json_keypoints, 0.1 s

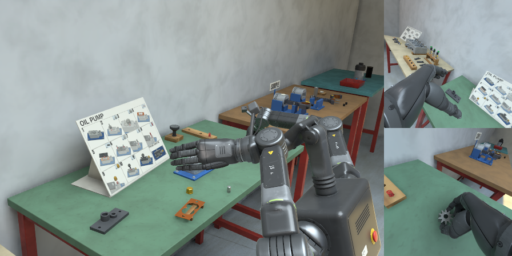R 692 -560 22, 41 13 -90, 30 -95 -1, 22, tips 15 20 124, 15 71 125, 6 44 74, -10 40 66, -21 39 59. L 408 298 309, 83 -28 -49, -40 -90 -16, 96, tips 15 12 123, 21 -106 124, 4 -106 125, -13 -107 122, -28 -104 102. Base. Camera -144 1083 714, 55 -77 -33, -80 -59 5
{"right": {"points": [643.8, -576.2, 130.5, 686.2, -540.1, 22.1, 698.8, -580.6, 21.9], "thumb": [15.2, 20.0, 123.9], "index": [15.4, 71.4, 125.2], "middle": [6.5, 43.5, 73.9], "ring": [-9.7, 40.0, 66.1], "little": [-21.4, 39.1, 59.1]}, "left": {"points": [309.4, 331.6, 367.7, 385.3, 246.0, 299.3, 431.5, 350.7, 317.9], "thumb": [15.0, 12.0, 123.1], "index": [21.1, -105.6, 124.2], "middle": [4.0, -106.2, 125.3], "ring": [-12.6, -106.9, 121.5], "little": [-28.2, -104.4, 102.2]}, "base": [0.0, 0.0, 0.000]}

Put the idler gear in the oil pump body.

{"right": {"points": [643.9, -576.5, 130.4, 686.1, -540.1, 22.0, 698.9, -581.2, 21.8], "thumb": [15.1, 18.1, 123.9], "index": [15.4, 67.4, 125.2], "middle": [6.5, 43.5, 73.6], "ring": [-9.7, 39.9, 66.1], "little": [-21.2, 39.1, 58.8]}, "left": {"points": [309.5, 331.3, 367.7, 385.4, 245.7, 299.4, 431.6, 350.4, 317.9]}}
